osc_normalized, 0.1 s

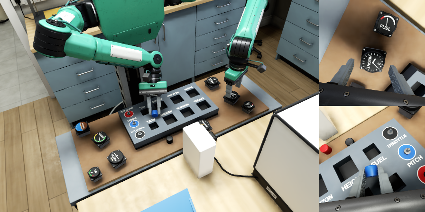R 557 -105 74, 55 -27 -79, -43 -90 1, 25. L 615 242 79, 0 0 -100, 38 -92 0, 72. Base. Camera 1215 -342 810, -65 26 -71, 44 90 -7

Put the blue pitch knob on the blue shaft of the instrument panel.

[0.000, 0.000, 0.000, 0.000, 0.000, 0.000, 0.99, 0.000, 0.000, 0.000, 0.000, 0.000, 0.000, -0.31, 0.000, 0.000, 0.000]
